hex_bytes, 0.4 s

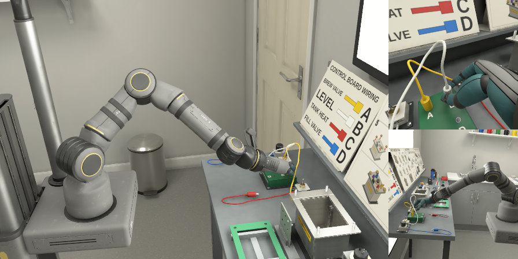R 246 665 1033, 46 63 63, 80 0 -60, 6, tips 14 26 104, 13 52 105, 6 37 58. Base. Camera 718, -3 45 89, 100 6 0

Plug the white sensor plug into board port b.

8A47FC7999F933D51DDB27FF7F28007FF8167FD7F480080D800800800
